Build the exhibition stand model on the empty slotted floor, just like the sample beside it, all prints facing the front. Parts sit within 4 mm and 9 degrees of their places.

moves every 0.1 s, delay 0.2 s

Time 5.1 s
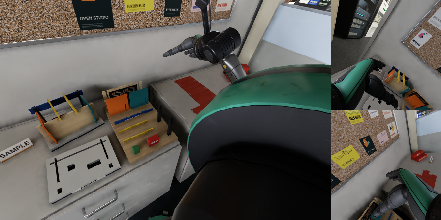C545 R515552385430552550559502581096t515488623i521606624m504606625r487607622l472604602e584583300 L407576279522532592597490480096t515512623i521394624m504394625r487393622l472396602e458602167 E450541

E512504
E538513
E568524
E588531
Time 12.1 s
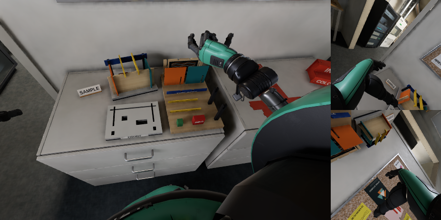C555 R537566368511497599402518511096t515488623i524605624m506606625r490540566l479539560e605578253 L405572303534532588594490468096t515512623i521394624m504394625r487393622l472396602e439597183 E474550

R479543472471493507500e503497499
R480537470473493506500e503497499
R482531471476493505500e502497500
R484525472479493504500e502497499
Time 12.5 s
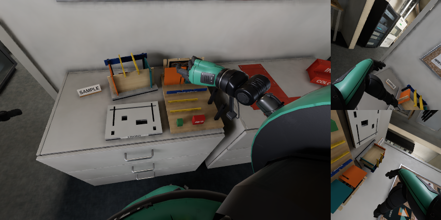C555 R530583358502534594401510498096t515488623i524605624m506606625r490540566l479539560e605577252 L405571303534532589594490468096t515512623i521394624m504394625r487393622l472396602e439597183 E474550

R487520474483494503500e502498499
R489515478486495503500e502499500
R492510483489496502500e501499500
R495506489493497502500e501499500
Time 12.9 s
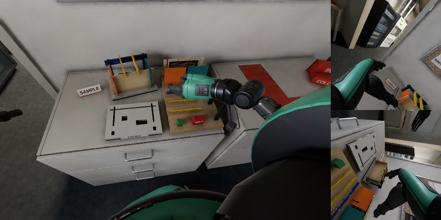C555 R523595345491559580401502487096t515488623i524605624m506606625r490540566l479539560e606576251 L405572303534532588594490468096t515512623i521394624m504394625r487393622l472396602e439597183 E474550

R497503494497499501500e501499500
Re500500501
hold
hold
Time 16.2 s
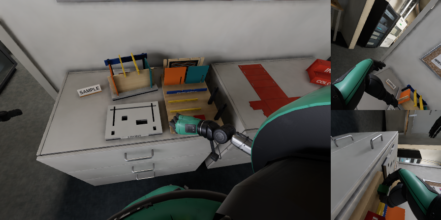C555 R521638336488565575401501484022t515525624i523562626m506562626r490540566l479539559e604578248 L405571303534532589594490468096t515512623i521394624m504394625r487393622l472396602e439597183 E474550

Rt502518495i499492497
R501501500t501518495i499491497m499491496r500500497
Rr500500497l501500498
Rl501501498
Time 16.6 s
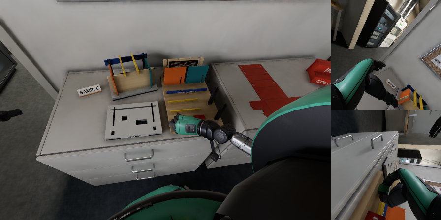C555 R521638336489565575401501484019t515528624i523562625m507562625r490540563l479539557e604578248 L405571303534532589594490468096t515512623i521394624m504394625r487393622l472396602e439597183 E474550

R501500500r500500497l501501498
R501494500l500500498
R499486500r500501497l500500498
R493477501t501512497i499493498m500493498l500500498
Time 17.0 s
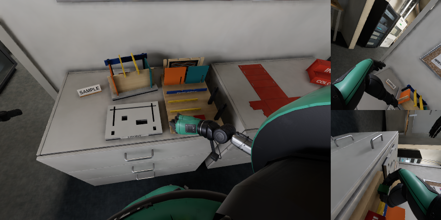C555 R522638336489566575401501484019t515528624i523562625m506562625r490540560l479540554e604578248 L405571303534532589594490468096t515512623i521394624m504394625r487393622l472396602e439597183 E474550

R484475501499500499500r500501498l500501498e483515490
R467480504499500497500e466530495
R451487506498500496500r499501499e452540504
R442492507497500496500e445540513
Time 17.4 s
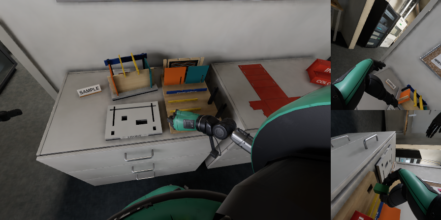C555 R515630337490567574401503484019t515528624i523562625m506562626r490541557l479541552e598583245 L405571303534532589594490468096t515512623i521394624m504394625r487393622l472396602e439597183 E474550

R441494507496500496500t501514496m499492497r500501499l500501499e444535518
R441495507497499496500t501516496i499492498r500501499e444528521
R441495507497499496500t502518495i499491497m499491496e451520529
R441496506497499496500m500491496e457513536
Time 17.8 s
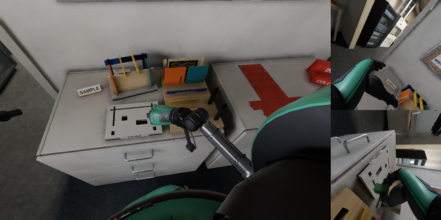C555 R492627340494570571402508484019t515528624i523562625m506562626r490542556l478542551e575598251 L405571303534532589594490468096t515512623i521394624m504394625r487393622l472396602e439597183 E474550

R442496506496500496500e464507545
R442499506496500497500e468502550
R446501507497500497500e472496551
R461509505498499498500e482493539
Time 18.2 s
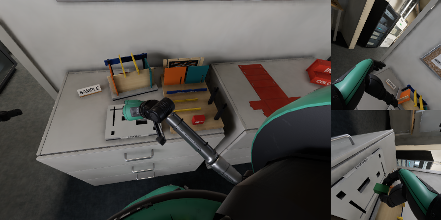C555 R468626342498573568402513483019t515528624i524562625m507562625r490543556l478542551e559601268 L405571303534532589594490468096t515512623i521394624m504394625r487393622l472396602e439597183 E474550

R478515503499499499500e493494525
R493514501e501497512
R499506500
Rt501512497i499494499m499494498
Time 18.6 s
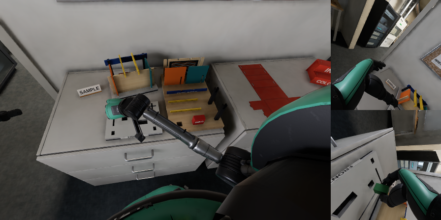C555 R457630343500574567403515483019t515528624i524562625m507562625r490543556l478542551e554599279 L405572303534532588594490468096t515512623i521394624m504394625r487393622l472396602e440597183 E474550

hold
hold
R499505499500499500500i499493498m500493497
R499508497
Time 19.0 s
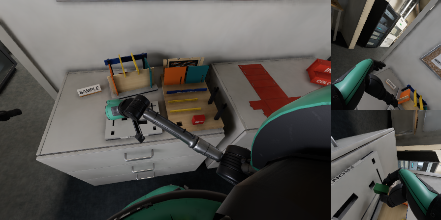C555 R457630343499574567403515482019t515528624i524562626m506562626r490543556l478542551e554599279 L405571303534532589594490468096t515512623i521394624m504394625r487393622l472396602e439597183 E474550

R499507497500499500500
hold
R500500500
hold
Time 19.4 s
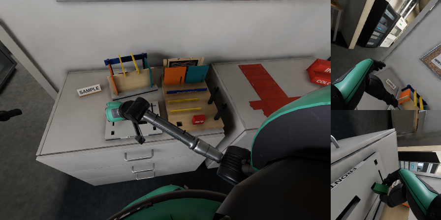C555 R457632342498574567403515481019t515527624i524562626m507562626r490543556l478542551e555599279 L405571303534532589594490468096t515512623i521394624m504394625r487393622l472396602e439597183 E474550

hold
R500501500
R500502501498499500500
R500504501
R500504501
R499504500
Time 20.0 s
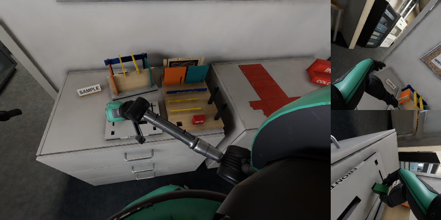C555 R457633342498575566403514480019t515527624i524562626m507562626r490543556l478542551e555599280 L405571303534532589594490468096t515512623i521394624m504394625r487393622l472396602e439597183 E474550

R498502501
R497500502
R496500502
R498501501501500501500
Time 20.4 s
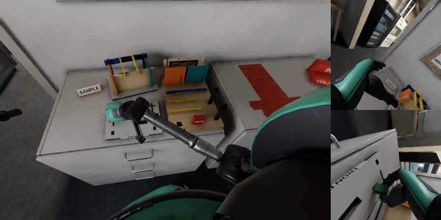C555 R456634343498575566403514480019t515527624i524562626m507562626r490543556l478542551e554599280 L405571303534532589594490468096t515512623i521394624m504394625r487393622l472396602e439597183 E474550

R500503500503500504500
R503504498505500506500t502515496i499494498
R504505497505501507500t502517496i499493498m499492497
R504505497505501508500t502519495i499492497m499491496
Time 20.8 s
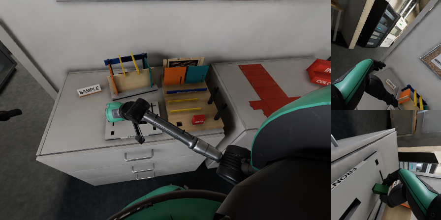C555 R456635343495573568403511481019t514527624i524561626m507562626r490543556l478542551e556599278 L405571303534532589594490468096t515512623i521394624m504394625r487393622l472396602e439597183 E474550

R504505497505500508500t502516496i499493498m499492497
R504505497505500507500t502514496i499494498m500493497
R503504498504500504500t502513497m500494498
hold
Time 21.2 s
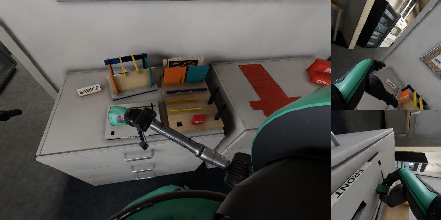C555 R457637342488568573402502482019t515527624i524562626m506562626r490543556l478542551e560600273 L405571303534532589594490468096t515512623i521394624m504394625r487393622l472396602e439597183 E474550

Rr500501500
Rt501515496i499493498m500493497
Rt501514496
Rt501508499i499496499m500496499
R500501500t500501500i500499500m499500500
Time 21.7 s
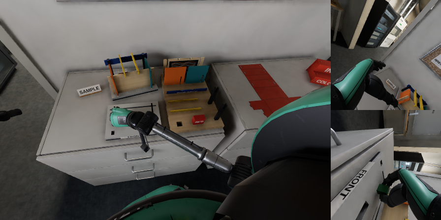C555 R458637342487566574402501482019t515527624i524562626m507561625r490543556l478542551e561600272 L405571303534532589594490468096t515512623i521394624m504394625r487393622l472396602e439597183 E474550

R500502500t500499500i500501500m500501500r500499500
Rt500499500i500502500m500502500
Rt500498500i500502500m500502500
Rt500498500i500503500m500503500
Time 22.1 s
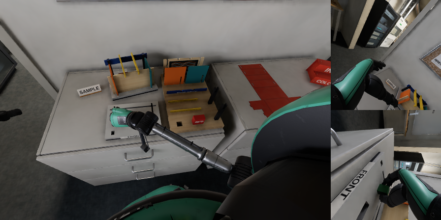C555 R457638342487566574402501482022t515525625i523563626m506563626r490543556l478542551e561600272 L405571303534532589594490468096t515512623i521394624m504394625r487393622l472396602e439597183 E474550

Rt500493500i500511500m500509500r500499502l500499501
Rt500489499i500518499m500514499r500498506l501498505
Rt500487500i500523499m500515500l500499504
Rt500493500i500519498m500510500l500499503
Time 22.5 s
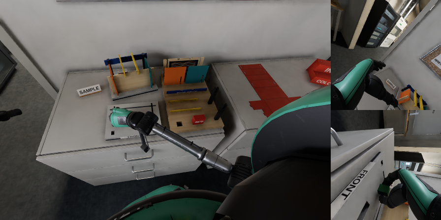C555 R458638342487566574402501482038t515519625i523572625m506572626r490541558l478541552e561600272 L405571303534532589594490468096t515512623i521394624m504394625r487393622l472396602e439597183 E474550

Ri501513498r500500502l501498503
Ri501501500m500501500r500500502l501498503
R500497500t500495500i500498502m500505500r500500502
R501495498t500489500i500502502m500511500r500500502l500500502
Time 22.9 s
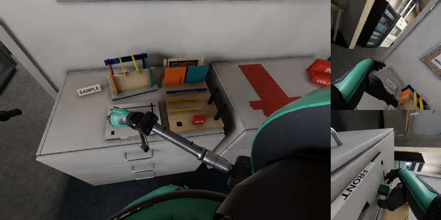C555 R458638342487566574402501482059t515512625i524591624m506581626r490540563l479538557e561600272 L405571303534532589594490468096t515512623i521394624m504394625r487393622l472396602e439597183 E474550

R501490496r500500502
R502486493r500500502
R507479491l500501501
R516475488
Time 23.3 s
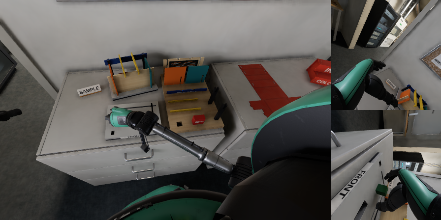C555 R458634340487566574402501482075t515502625i524592626m507592626r490540565l479538559e562600272 L405571303534532589594490468096t515512623i521394624m504394625r487393622l472396602e439597183 E474550

R531478489
R546485492
R555492495
R557494496500501500500e553477488
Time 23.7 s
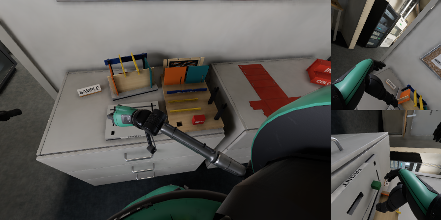C555 R469626336487566574402501482076t515501625i524593626m507592626r490540566l479539560e574598269 L405571303534532589594490468096t515512623i521394624m504394625r487393622l472396602e439597183 E474550

R557495497e552472487
R557495497
R556496497500501500500
R556496497
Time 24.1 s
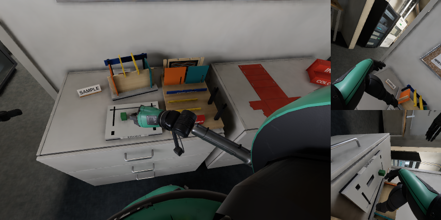C555 R489624335487566574402501482076t515501625i524593626m507592626r490540566l479539560e590590266 L405571303534532589594490468096t515512623i521394624m504394625r487393622l472396602e439597183 E474550

R557496497
R557496497501501500500
R556497497
R554497498
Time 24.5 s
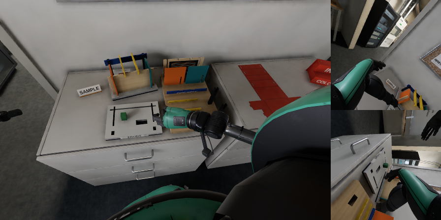C555 R514622334487566574401500483076t515501625i524593626m507592626r490540566l479539560e613566263 L405571303534532589594490468096t515512623i521394624m504394625r487393622l472396602e439597183 E474550

R541498499
R526499500
R516501501
R514501501e502493493
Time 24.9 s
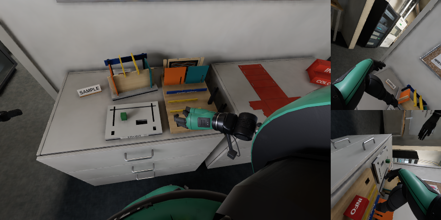C555 R531621333487566574401500483076t515501625i524593626m507592626r490540566l479539560e621549261 L405571303534532589594490468096t515512623i521394624m504394625r487393622l472396602e439597183 E474550

R514501501e501496490
R514501501500501500500e499502484
R513500501e498505480
R513500501e497507479
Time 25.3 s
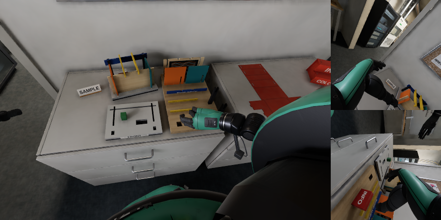C555 R536622333488566574401500484076t515501625i524593626m507592626r490540566l479539560e622546257 L405571303534532589594490468096t515512623i521394624m504394625r487393622l472396602e439597183 E474550

R513501501e497506481
R512507503e495511486
R509512506501500500500e493517489
R505511505e494515494
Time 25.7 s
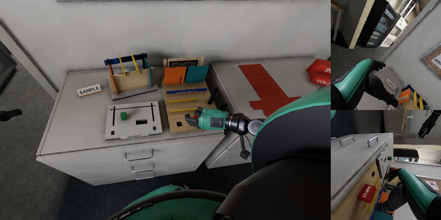C555 R541623334488566574401500484076t515501625i524593626m507592626r490540566l479539560e620549250 L405571303534532589594490468096t515512623i521394624m504394625r487393622l472396602e439597183 E474550

Re497507497
R500501500
hold
hold
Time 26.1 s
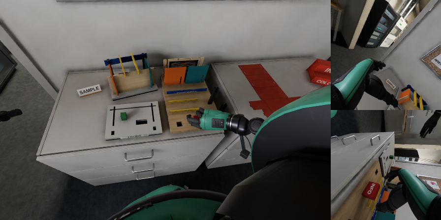C555 R542626335488565575401500484076t515501625i524593626m507592626r490540566l479539560e619554248 L405571303534532589594490468096t515512623i521394624m504394625r487393622l472396602e439597183 E474550

R502507503500501500500t500504500i500496500m500495500e496509498
R503514506e491519495
R502518508500501499500i500496500m500495500e490522497
R500518508t500504500i500496500m500495500e492518502
R500517507i500495500m500495500e494514505
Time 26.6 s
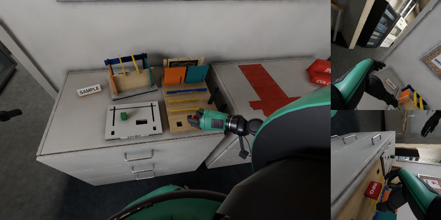C555 R543629337489565575401500485069t515504625i524589626m506588626r490540566l479539560e616559247 L405571303534532589594490468096t515512623i521394624m504394625r487393622l472396602e439597183 E474550

R500515506t500504500m500495500e495512504
R500509504t500504500i500495500m500495500e497507502
Rt500504500i500495500m500495500e499503501
Rt500504500i500495500m500494500
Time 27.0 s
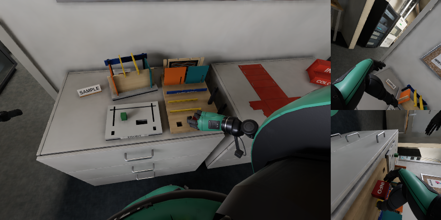C555 R543636339489565575401501485060t515508625i524584625m506582626r490540566l479539560e614564248 L405572303534532588594490468096t515512623i521394624m504394625r487393622l472396602e439597183 E474550

Rt500504500i500495500m500494500
Rt500504500i500495500m500494500
Rt500504500i500495500m500500499
Rt500499500i500495500
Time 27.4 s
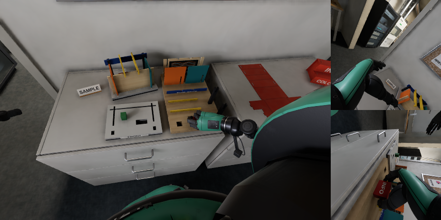C555 R543636339489565575401501485049t515513625i524578626m506576626r490540566l479539560e614564248 L405571303534532589594490468096t515512623i521394624m504394625r487393622l472396602e439597183 E474550

Rt500504500i500498500m500496499
Rt501511499i499495499m500492499r500500498l500500498
Rt501518497i499492498m500490498r500500497l501500497
Rt501518497
Rt501519497i499490499m499489498r500500497l501501497
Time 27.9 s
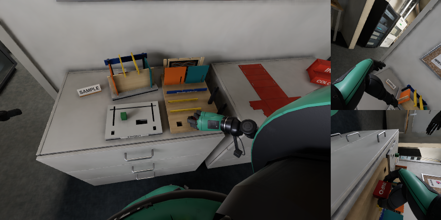C555 R543636339489565575401501485046t515514625i524575626m507575625r490540565l479539559e614564248 L405571303534532589594490468096t515512623i521394624m504394625r487393622l472396602e439597183 E474550

Rt501518497m499489497r500500497
Rl500500498
Rr500500497l500500498
R500496500
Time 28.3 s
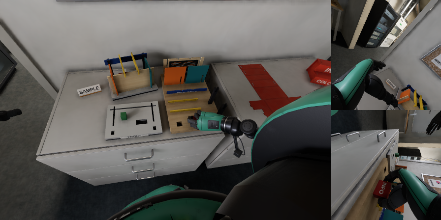C555 R543636339489565575401501485045t515515624i523575626m506575625r490540561l479540555e614564248 L405571303534532589594490468096t515512623i521394624m504394625r487393622l472396602e439597183 E474550

R500489500r500501497l500501498
R496481500e506489502
R489476499499500500500e503494499
R475477499499499499500r499501498l500501498e493512496
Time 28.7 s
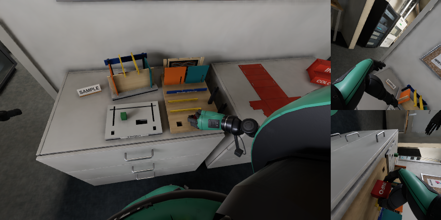C555 R542632339489565575401501485045t515515624i523575626m506574625r491541558l479541553e615561249 L405571303534532589594490468096t515512623i521394624m504394625r487393622l472396602e439597183 E474550

R459484499498500498500e478535495
R447490500497500498500e466550498
R442493501497500498500i500491498r500502499e458553504
R442495501496500498500e455549510
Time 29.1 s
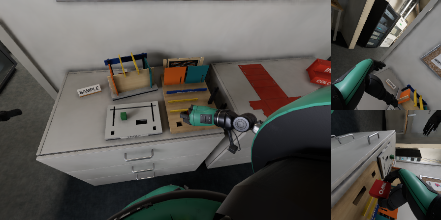C555 R528626339491568573401503485045t515514624i523575626m506574625r490542556l478542551e608573248 L405571303534532589594490468096t515512623i521394624m504394625r487393622l472396602e439597183 E474550

R441495500496500497500e453543515
R442495500496499497500e452537518
R442496500497499497500
R442498500497499498500
